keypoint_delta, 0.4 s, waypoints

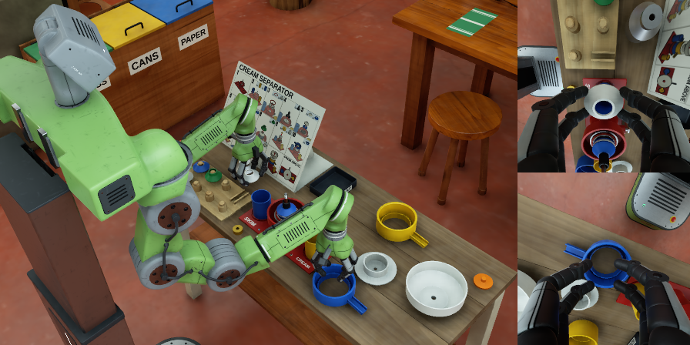R 108 1314 1028, 0 100 0, -91 0 42, 30, tips 19 -23 146, 18 23 147, -18 23 147, -18 -23 146. L -119 1283 1386, 0 100 0, 75 0 66, 43, tips 19 29 146, 18 -30 146, -18 -29 146, -18 28 146. Base. Camera 2174, -5 68 74, 100 7 0

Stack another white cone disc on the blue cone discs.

R500500499497501503505500499i500500500m500499499r500500500 L606456388489501490512501508t500489497i500515496m500516496r500484496 B500500500
